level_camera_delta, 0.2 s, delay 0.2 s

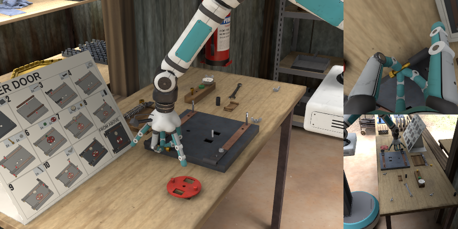R -48 671 1107, -7 100 4, 52 0 85, 4, tips 0 -10 131, 97 -31 142, 6 8 132, -7 8 132, -96 -31 142. Base. Camera 704, -1 44 90, 100 3 0

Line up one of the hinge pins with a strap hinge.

R496500503500500500496t500506496i500500500m494494494r506493493l500500500 B500500500
